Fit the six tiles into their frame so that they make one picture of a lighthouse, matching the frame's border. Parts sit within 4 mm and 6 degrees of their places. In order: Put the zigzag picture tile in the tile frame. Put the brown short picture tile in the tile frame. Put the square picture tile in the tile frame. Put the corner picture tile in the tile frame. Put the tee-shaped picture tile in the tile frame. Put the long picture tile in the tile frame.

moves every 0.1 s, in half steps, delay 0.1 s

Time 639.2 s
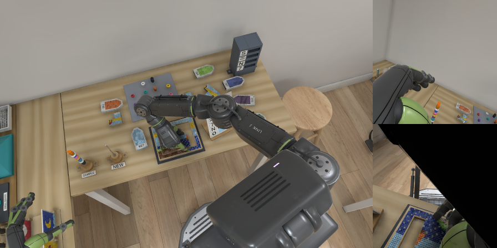C564 R490752351547587513528499404033t515514624i515579626m506545563r490543556l478542551e525691350 L412667271532554578585521451096t515512623i521394624m504394625r487393622l472396602e433719199

R496496502
R497498500
R500500500
R503502500
R503506500
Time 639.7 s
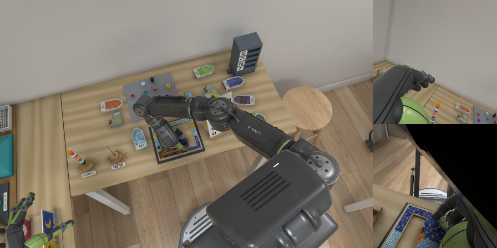C564 R489752351547587513528499404033t515514624i515579626m506545563r490543556l478542551e523691348 L412667271532554578585521451096t515512623i521394624m504394625r487393622l472396602e433719199

R503506500
hold
hold
Rt500505500i500495500
Rt500501500i500500501
Rt500498500i500502500
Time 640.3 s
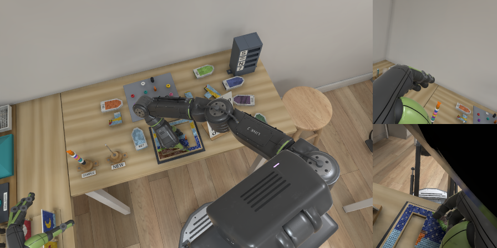C564 R489753351547587513528499404033t515514624i516579626m506545563r490543556l478542551e523692347 L412667271532554578585521451096t515512623i521394624m504394625r487393622l472396602e433719199

Rt500496500i500505500
Rt500492500i500511499m500499503r500499502l500499501
Rt500492499i499512499m500499507r500499504l501497503
Rt500495500i499511499m500498507l501498505
Rt500499500i499507499m500500506r500499507l500499503
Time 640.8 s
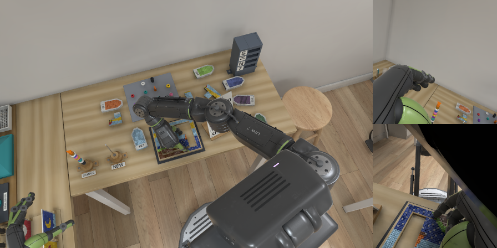C564 R489753351547587513528499404045t515505624i516587625m506544566r490542558l478540552e523692347 L412667271532554578585521451096t515512623i521394624m504394625r487393622l472396602e433719199

Rm500500505r500499505l500500502
R503496500i500499500r500499505l500500502
Ri500496501
hold
R503494500l500500502
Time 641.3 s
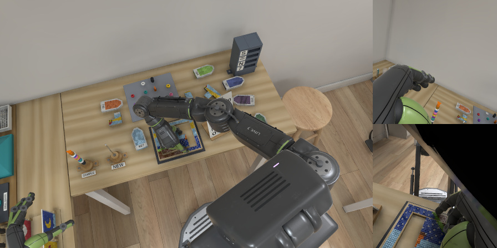C564 R489753351547587513528499404049t515504624i515593625m506544574r490540565l478539556e523692347 L412667271532554578585521451096t515512623i521394624m504394625r487393622l472396602e433719199

R503490500i500499500
R503480500i500499500
R501468498l501500501
R498462496e498472506
R495462497e490468500
